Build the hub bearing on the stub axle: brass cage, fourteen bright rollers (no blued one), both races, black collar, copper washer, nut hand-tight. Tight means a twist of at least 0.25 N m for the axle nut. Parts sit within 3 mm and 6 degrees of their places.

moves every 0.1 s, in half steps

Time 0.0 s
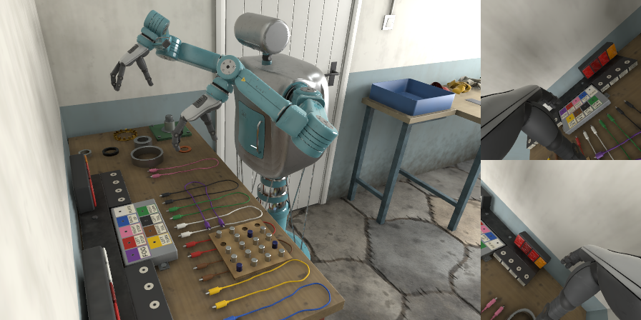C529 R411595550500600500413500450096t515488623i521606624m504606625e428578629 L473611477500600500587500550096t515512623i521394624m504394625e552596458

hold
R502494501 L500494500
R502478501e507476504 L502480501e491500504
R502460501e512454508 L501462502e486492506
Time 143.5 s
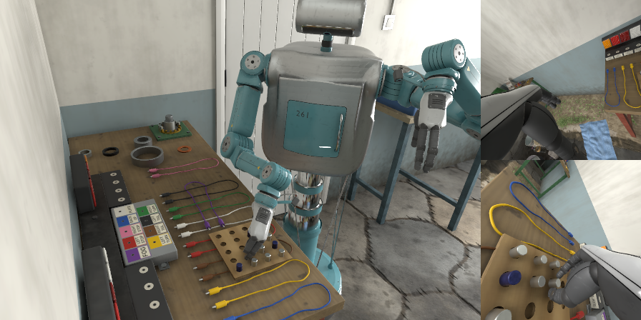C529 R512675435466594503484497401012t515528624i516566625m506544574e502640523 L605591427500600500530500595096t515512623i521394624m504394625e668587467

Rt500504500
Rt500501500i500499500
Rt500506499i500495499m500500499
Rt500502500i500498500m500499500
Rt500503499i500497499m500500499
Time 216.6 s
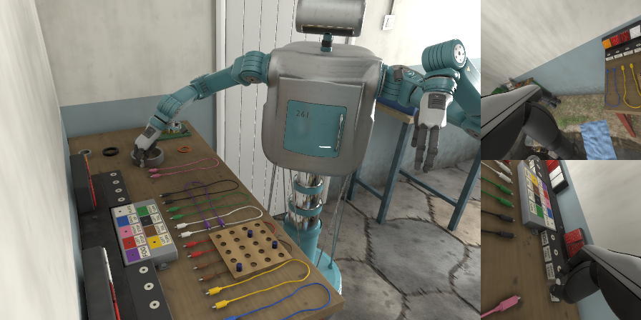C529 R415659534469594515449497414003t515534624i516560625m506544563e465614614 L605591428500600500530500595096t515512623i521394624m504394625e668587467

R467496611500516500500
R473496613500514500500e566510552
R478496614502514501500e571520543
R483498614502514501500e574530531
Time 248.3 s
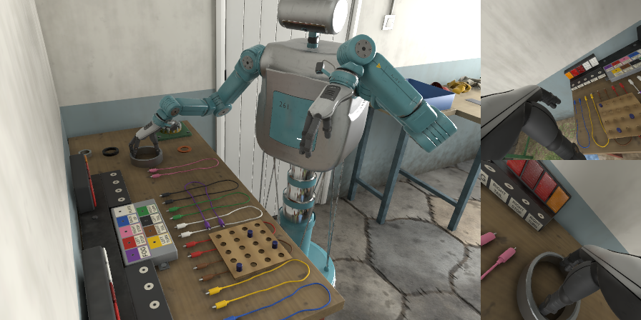C529 R409673573496600505405497470081t517502627i521600626m503598626e481640633 L550591439500600500562500579096t515512623i521394624m504394625e622587454

Ri500513495
Ri501514495m498543484
Ri501515494
Ri501516494
R500504500t505452476i500517493
R502504501i500518492
R504504501t504452476i500518492
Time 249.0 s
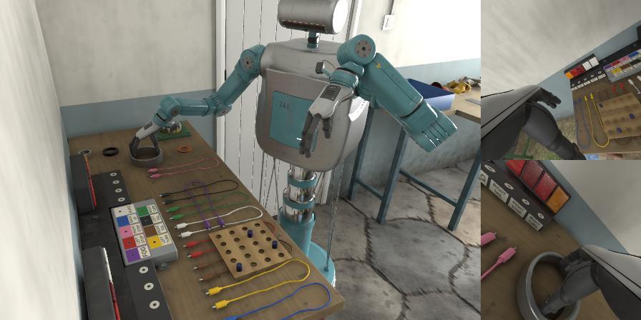C529 R409673573496600505405497470082t517503627i521601625m504599627e481640633 L550591439500600500562500579096t515512623i521394624m504394625e622587454

R506504502t503452476i500519492
R507504504i500518493
R507504504t502451476i500515494
R508504502m498540484
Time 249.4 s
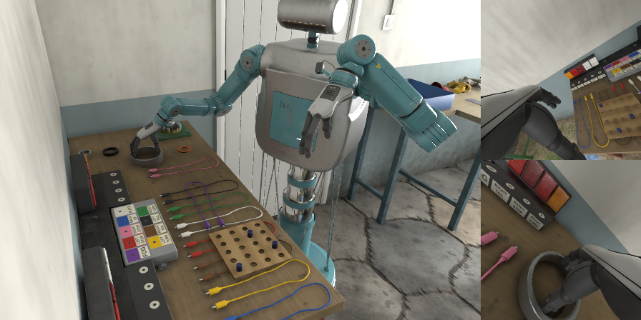C529 R410673573496600505405498470082t516505627i521603625m504601627e481640633 L550591439500600500562500579096t515512623i521394624m504394625e622587454

R508504502t502450475i500513494
Rt502450475i500512495
Ri499510496
Ri499508498
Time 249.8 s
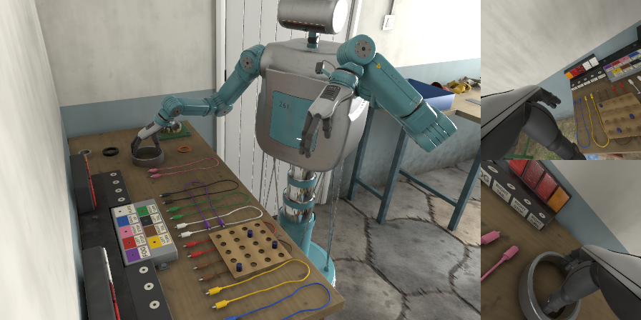C529 R411673573496600505405497470082t514505627i521602624m504601627e482640634 L550591439500600500562500579096t515512623i521394624m504394625e622587454

Rt503450476i499506499
Ri499504499
Ri499503500
Ri500501500
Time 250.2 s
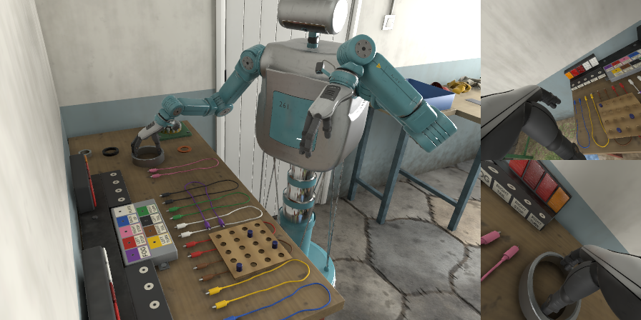C529 R411673573496600505405497470082t514504627i521601625m504601627e482640634 L550591439500600500562500579096t515512623i521394624m504394625e622587454

Ri500499500m499540483
hold
R500502500t504452476
R500500500i500500501
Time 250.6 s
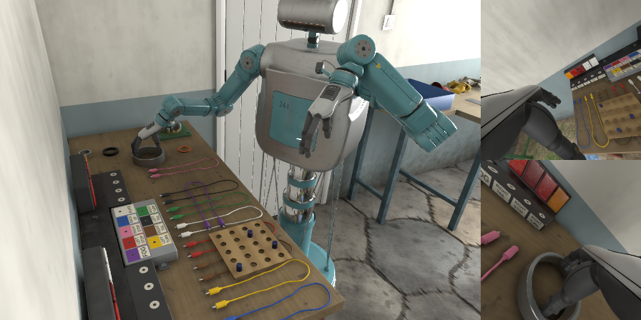C529 R411673573495600505405497470082t513502627i520599625m505599626e482641634 L550591439500600500562500579096t515512623i521394624m504394625e622587454

R500498500i500499501
R500496500i500498501
hold
R498494499i501505499m497543484
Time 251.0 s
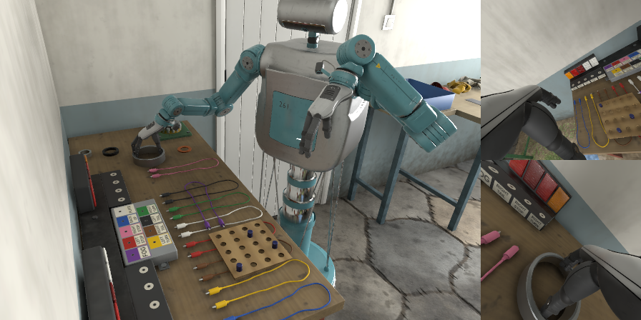C529 R411673573496600505405497470082t513501626i520597626m505598626e482640634 L549591439500600500562500579096t515512623i521394624m504394625e622587454

R498492499i501508498
R498492499t505455477i501509498
R500490500i501510497m496543484
R500486500i501511496
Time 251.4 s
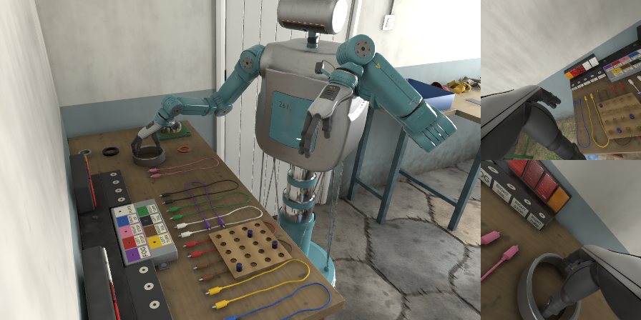C529 R411673574497600505405498470082t513501626i521598627m505598626e482640634 L549591439500600500562500579096t515512623i521394624m504394625e622587454

R500482500i501513496
R498480499i501514495
R500482500i501515494
R501482498i501516494m495543484
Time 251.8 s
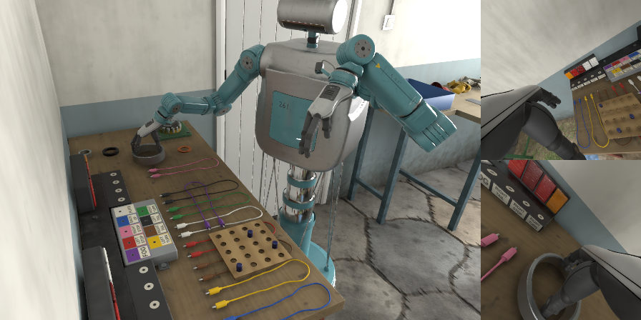C529 R411671574497600505405499470082t513501626i521599626m505598626e481640634 L549591439500600500562500579096t515512623i521394624m504394625e622587454

Ri502518494m495542484
R500488500t505455478i502519493
Ri502519492
Ri502519491
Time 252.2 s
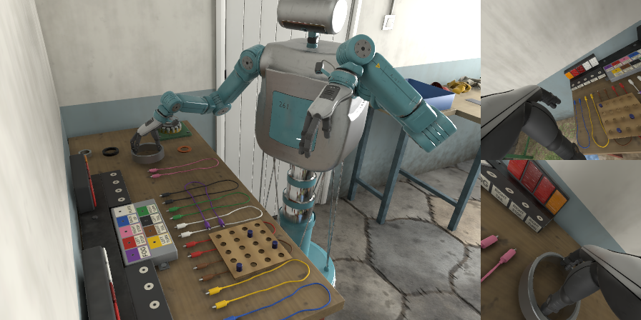C529 R411670574497600505405499470082t514504627i520601626m505601626e480639634 L549591439500600500562500579096t515512623i521394624m504394625e622587454

Ri503519491
Rt504451477
Rt504451478i503519491
Ri503519490m495538484
Rt505452478i503520490m494538484
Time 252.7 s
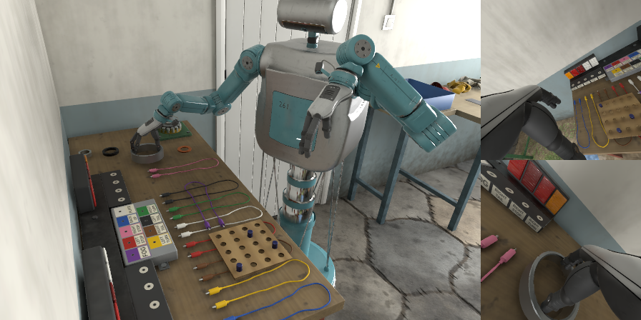C529 R411670574497600505405499470082t516506627i520603625m505602626e480639634 L549591439500600500562500579096t515512623i521394624m504394625e622587454

Ri503520490
Ri504520489m494538484
Rt505451478i504521489
Ri504521489
R502492501i504521489
R503486505t504450477i504522488
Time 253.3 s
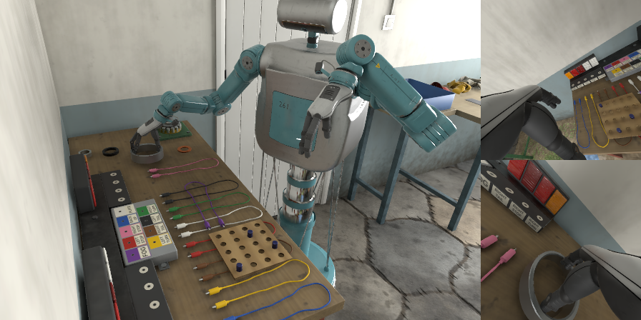C529 R411670574497600505405499470082t516507627i520604625m505603626e480639634 L549591439500600500562500579096t515512623i521394624m504394625e622587454

R504478514t503450477
R506472531i505522488m493538484
R507470550i505522488
R510466569i505522488
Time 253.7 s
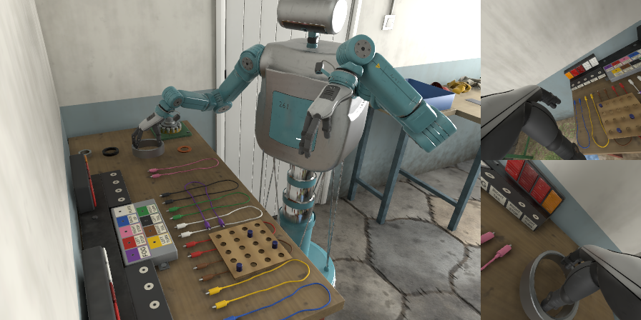C529 R412665580497600505405499470082t517508627i521605624m505604626e482638639 L549591439500600500562500579096t515512623i521394624m504394625e622587454

R512462582t502449478i505522488
R514458591t503449478
R515454596t503450478
R514452597
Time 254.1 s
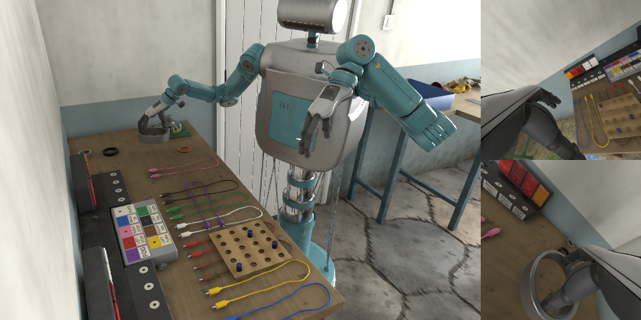C529 R414659596497600505405499470081t516509627i521606624m505605626e490634650 L549591439500600500562500579096t515512623i521394624m504394625e622587454

R514450597t504449478i506521488
R514450597m492535484
R514454599
R515460602
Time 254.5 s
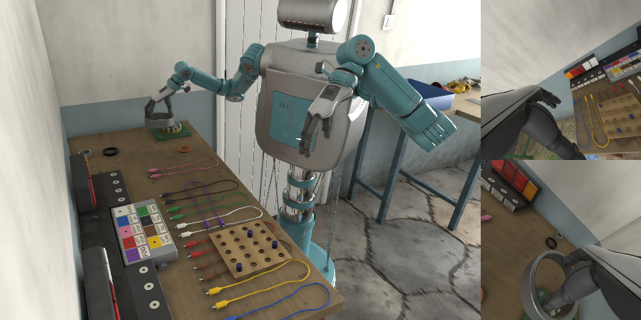C529 R418649619497600505405499470081t516509628i521606624m505605626e500631657 L549591439500600500562500579096t515512623i521394624m504394625e622587454

R516466600t504448477
R513476593
R511488580t503448477
R509502563
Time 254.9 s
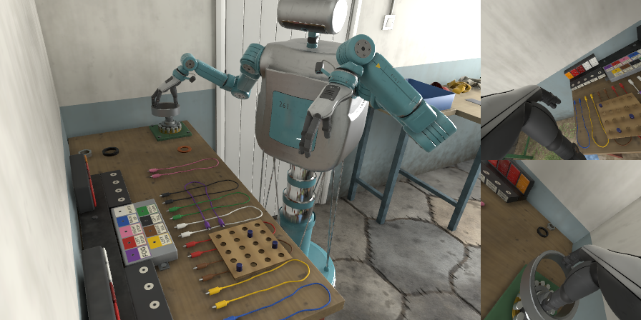C529 R421645637497600505405499470081t516509628i521606624m505605626e507629661 L549591439500600500562500579096t515512623i521394624m504394625e622587454

R507516541i507522488
R504530522m491535484
R502538507
R502542501
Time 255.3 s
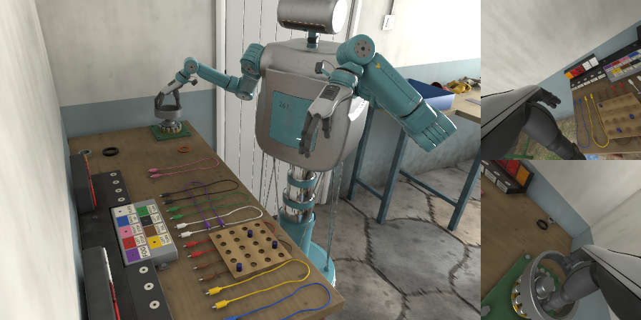C529 R422652645497600505405499470081t516509628i521606624m505605626e511630660 L549591439500600500562500579096t515512623i521394624m504394625e622587454

R501538498499498502500t502447476
R501526498
R501510498
Ri508522488
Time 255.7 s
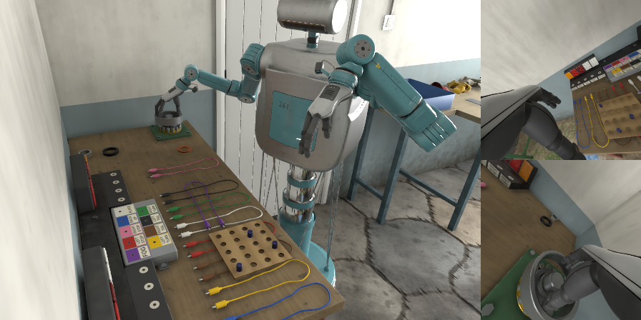C529 R422659645497600505405498469081t516509627i521606624m505605626e514633658 L549591439500600500562500579096t515512623i521394624m504394625e622587454

hold
Rt502447475m490535484
hold
Ri508522487
Rt502447475
Ri508522487
hold
R502494501502500501500
R502496499504500501500i509522487
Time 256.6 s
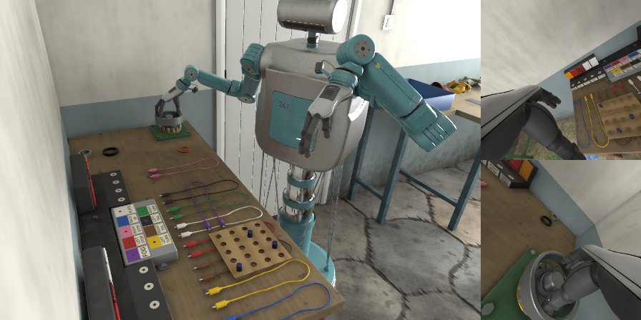C529 R422659645497600506405499469082t515508627i521605624m505605626e514633658 L549591439500600500562500579096t515512623i521394624m504394625e622587454

R503498497506500500500
R501500496508500500500m489535484
R501504496506500502500
R502516499
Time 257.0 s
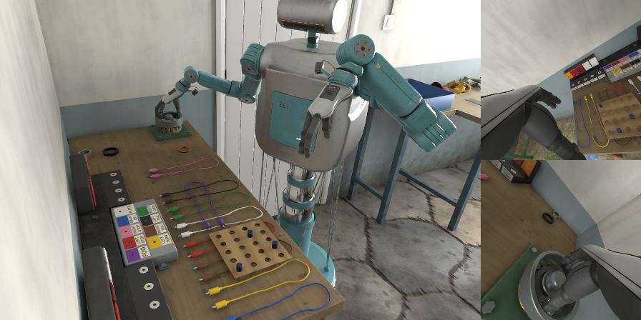C529 R422661645497599510405500469082t515508627i521605624m504605626e514633658 L549591439500600500562500579096t515512623i521394624m504394625e622587454

R502524499502500501500
R500524500502500499500i509522488
R499518498501500496500
R500510500
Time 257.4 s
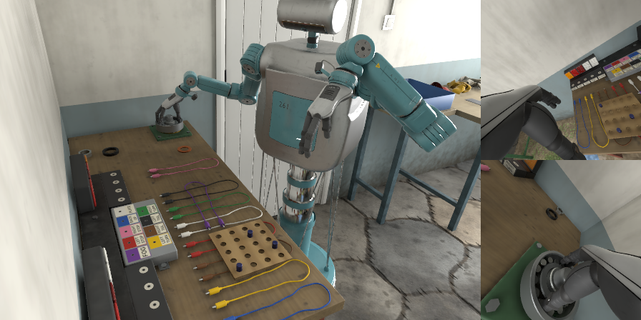C529 R422668645499599511405502469082t515508627i521605624m504605626e514634657 L549591439500600500562500579096t515512623i521394624m504394625e622587454

R501502498501500498500i508522488
hold
hold
R498494499t501460487i505512495m493523492
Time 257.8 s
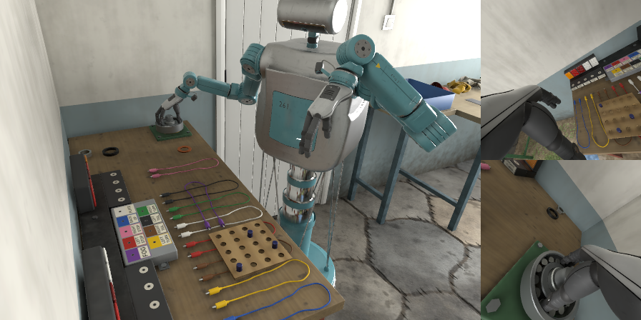C529 R422668645499599511405503469081t515508627i521605624m504605626e514634657 L549591439500600500562500579096t515512623i521394624m504394625e622587454

Rt500481495i501498500m499500499
R496494499t500486497i500494501m500493500
R494494498t500490498m500496500
R497498497t500498499i499500499m501495500
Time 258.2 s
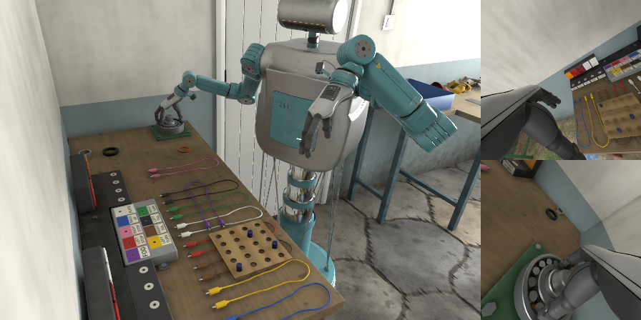C529 R421667644499599511405503469086t515497625i521596627m504600626e512634657 L550591439500600500562500579096t515512623i521394624m504394625e622587454

R496502499m501496500
R496500499i500504498m500496500
R496494499i500504498
R499480498i500506498m500501500
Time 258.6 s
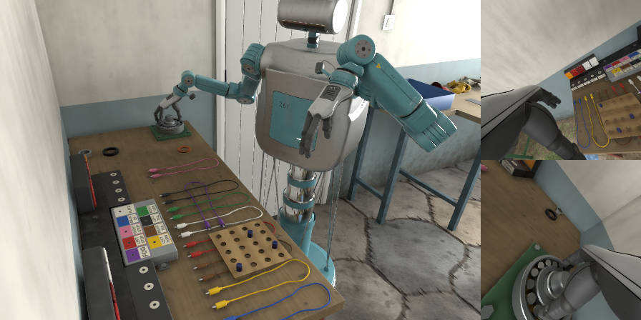C529 R420666644499599511405503469082t515498624i521595627m504596625e511634657 L550591439500600500562500579096t515512623i521394624m504394625e622587454

R500466500t500516501i500498500m500495500
R500450500t499500500i500507498m500499500
R500440500t500497500i500505498
R500452500t500492499m500502500
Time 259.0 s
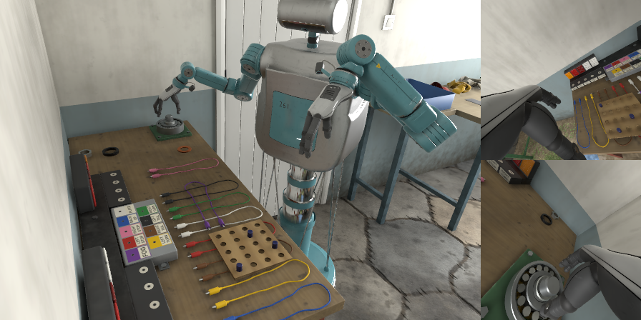C529 R420655644499599511405503469080t515500625i521596627m504594625e509631659 L550591439500600500562500579096t515512623i521394624m504394625e622587454

R500470500i500503498
hold
R500496500
Rt500506501i500505499m500498500
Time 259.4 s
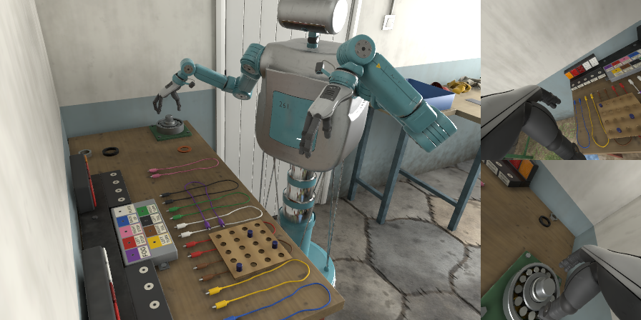C529 R420653644499599511405503469081t515498624i521595627m504595625e508629660 L550591439500600500562500579096t515512623i521394624m504394625e622587454

Rt501521501i500496501m500493500
Rt502534498i500486502m500489499
Rt500493499i501506498m500502500
Rt499482499i501508497
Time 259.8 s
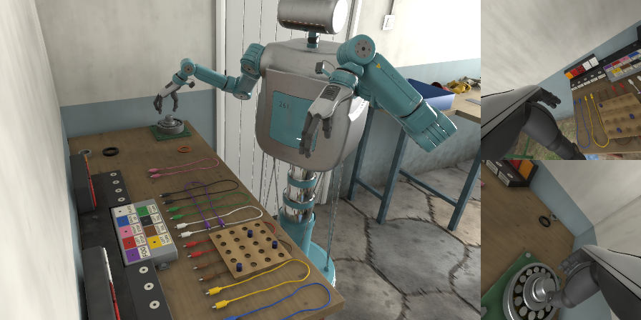C529 R420653644499599511405503469062t516514625i521593628m504590625e508629660 L549591439500600500562500579096t515512623i521394624m504394625e622587454

Ri500509497m500508500
Ri500500499
R498500499t500498500i500499500m501500500
R490498491t500501500m500499500
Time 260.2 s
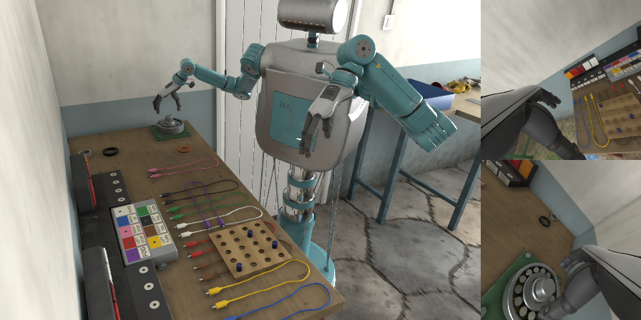C529 R419653644499599511405503469082t515499625i521597626m504595625e508629660 L550591439500600500562500579096t515512623i521394624m504394625e622587454

R479498478500502500500t501508501i500496501m500497500
R462502458498504499500t501500500i499500500m500499500
R446508441496504501500t500508501i500495501m500497500
R433514429496504501500t500496499i500500499m500501500
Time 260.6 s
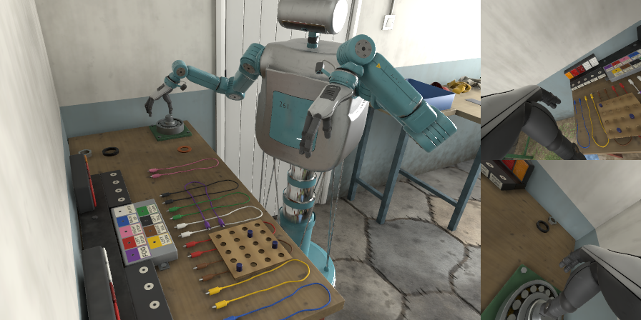C529 R410654634500600509404502472074t515504625i521594626m504592625e499629658 L550591439500600500562500579096t515512623i521394624m504394625e622587454

R428518424496504501500
R426522421495504503500
R428526422495504503500
R428528422496504501500
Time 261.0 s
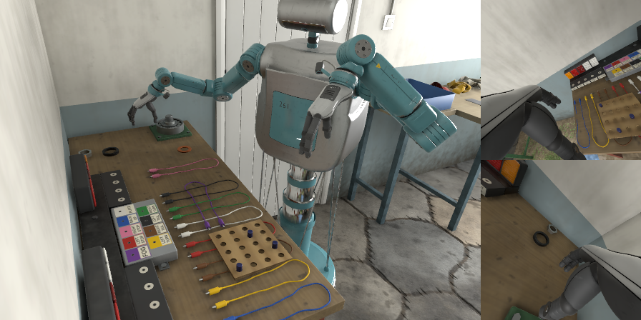C529 R397658619500600507403501474080t515499624i521594625m504594625e484629651 L550591439500600500562500579096t515512623i521394624m504394625e622587454

R428530422496504501500
R428530422495504503500
R428528422495504503500
R426526421493506502500
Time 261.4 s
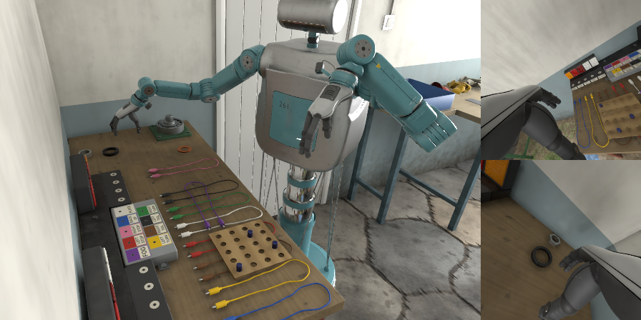C529 R379665601500600504402500478080t515499624i521595625m504594625e469627639 L550591439500600500562500579096t515512623i521394624m504394625e622587454

R428528422493506502500
R438526431
R452526443497502503500
R469522462
